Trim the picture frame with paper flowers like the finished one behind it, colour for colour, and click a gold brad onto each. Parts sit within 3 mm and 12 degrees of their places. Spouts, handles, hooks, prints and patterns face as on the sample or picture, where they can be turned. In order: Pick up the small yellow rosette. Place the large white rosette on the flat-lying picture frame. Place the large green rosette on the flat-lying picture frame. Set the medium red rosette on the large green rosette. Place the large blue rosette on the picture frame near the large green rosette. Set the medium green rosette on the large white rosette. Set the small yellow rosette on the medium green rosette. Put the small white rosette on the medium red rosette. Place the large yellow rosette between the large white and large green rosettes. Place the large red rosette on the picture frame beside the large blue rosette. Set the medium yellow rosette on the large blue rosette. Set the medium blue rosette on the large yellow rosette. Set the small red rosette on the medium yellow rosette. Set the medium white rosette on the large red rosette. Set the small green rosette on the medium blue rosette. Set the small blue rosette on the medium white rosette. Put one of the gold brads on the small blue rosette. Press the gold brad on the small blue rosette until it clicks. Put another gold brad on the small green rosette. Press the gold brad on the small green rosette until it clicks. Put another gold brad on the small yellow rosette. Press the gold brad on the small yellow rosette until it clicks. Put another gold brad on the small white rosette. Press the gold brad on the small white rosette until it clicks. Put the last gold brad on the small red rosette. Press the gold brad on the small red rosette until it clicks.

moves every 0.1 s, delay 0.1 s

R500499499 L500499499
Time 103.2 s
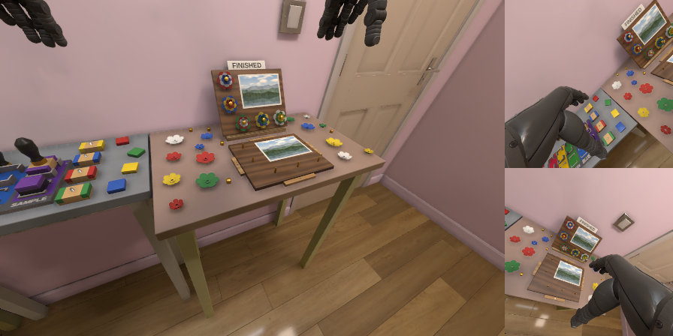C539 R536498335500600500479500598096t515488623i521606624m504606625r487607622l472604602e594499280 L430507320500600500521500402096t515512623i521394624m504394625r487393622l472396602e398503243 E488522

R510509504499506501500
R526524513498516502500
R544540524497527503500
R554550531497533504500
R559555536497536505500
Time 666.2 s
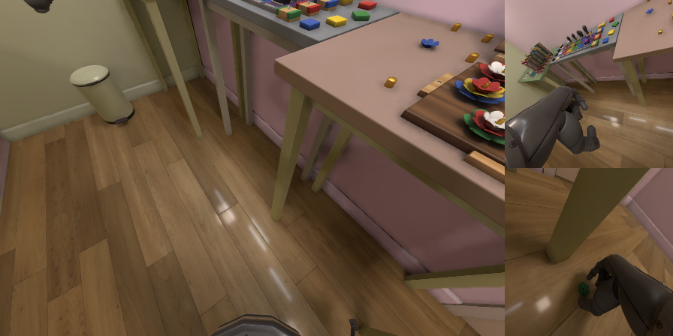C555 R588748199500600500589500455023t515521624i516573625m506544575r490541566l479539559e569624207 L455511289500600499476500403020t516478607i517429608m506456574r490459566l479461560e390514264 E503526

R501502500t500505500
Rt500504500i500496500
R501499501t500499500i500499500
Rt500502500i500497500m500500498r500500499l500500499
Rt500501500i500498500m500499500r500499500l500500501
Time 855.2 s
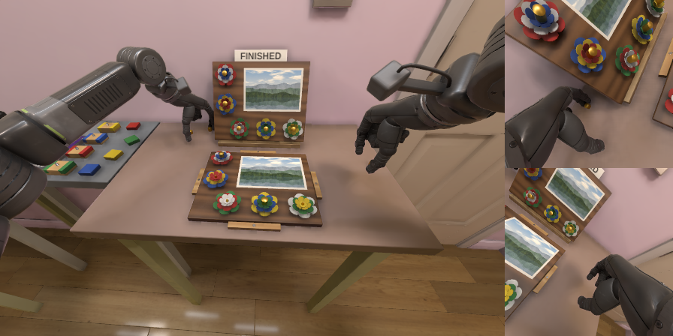C543 R555553319500600500502500600023t515521625i515573626m507544574r490540566l478539559e621528257 L458571373497600496441495419080t515500624i523406625m506405625r490460566l479461560e407538290 E503526

L492499487
L493499489
L495499492500501500500
L497498495
L499496498
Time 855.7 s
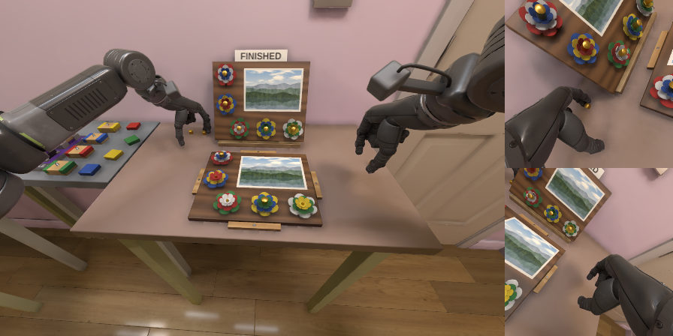C543 R555553319500600500502500600023t515521625i515573626m507544574r490540566l478539559e621528257 L455571369497600496440495420080t515500624i523406625m506405625r490460566l479461560e402539287 E503526

L500493500
L501488500
L501486499
L501489500501498500500
L502494502501496499500
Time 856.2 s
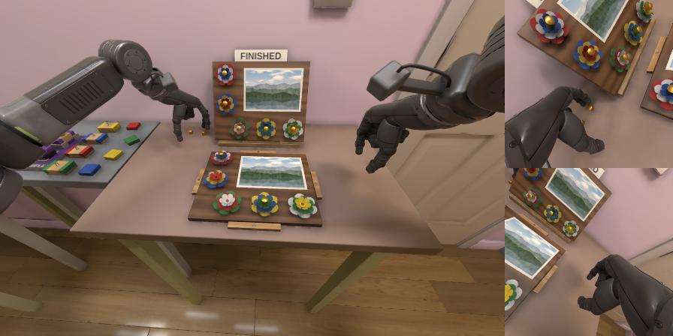C543 R555553319500600500502500600023t515521625i515573626m507544574r490540566l478539559e621528257 L455566369497600496441495419080t515500624i523406625m506405625r490460566l479461560e403537288 E503526

L503497504501493499500
L504497506501490499500
L506498508502487499500
L507498510502485499500
L507499509502486500500e510493504
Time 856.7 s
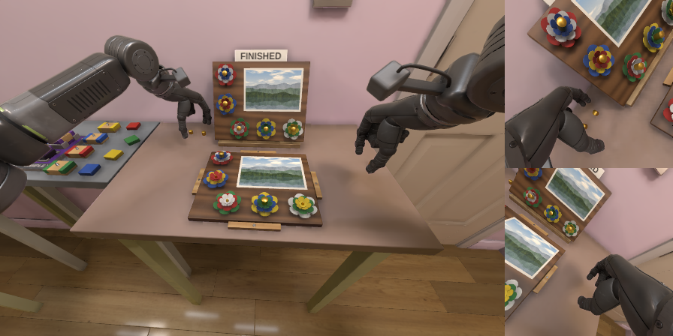C543 R555553319500600500502500600023t515521625i515573626m507544574r490540566l478539559e621528257 L458565373499600498457498410080t515500624i523406625m506405625r490460566l479461560e405536289 E503526

L506498507502488500500
L504498504502492500500
L502499503501495499500
hold
hold
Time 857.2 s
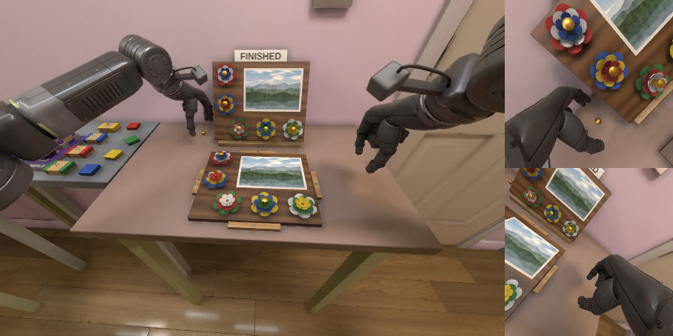C543 R555553319500600500502500600023t515521625i515573626m507544574r490540566l478539559e621528257 L460565376500600500470500405080t515500624i523406625m506405625r490460566l479461560e408534290 E503526

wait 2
Lt500502500i499498500m500506499
Lt500505500i496495500m499527491
Lt500507500i494494500m499542474
Lt500508499i494495499m500540460
Lt501506499i496497499m501523461
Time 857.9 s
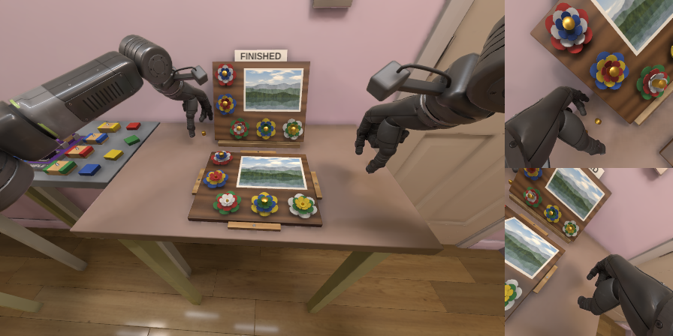C543 R555553319500600500502500600023t515521625i515573626m507544574r490540566l478539559e621528257 L460565376500600500470500405069t515508624i518399625m505448599r490460566l479461560e408534290 E503526

Lt501504499i498498499m501508480
Li499497499m501502493
Lm500500495
Lt500501500
Li500499500m500500497
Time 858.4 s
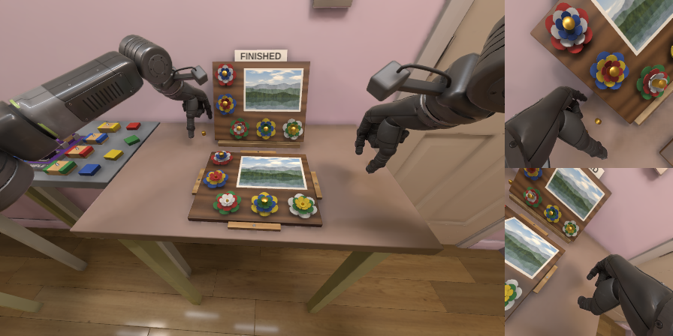C543 R555553319500600500502500600023t515521625i515573626m507544574r490540566l478539559e621528257 L460565376500600500470500405071t515512623i515395624m506456575r490460566l479461560e408534290 E503526

hold
hold
R502500501t500507500i500494500
R505502504
R511505508t500507500i500494500
R516507513500501500500t500505500i500494500
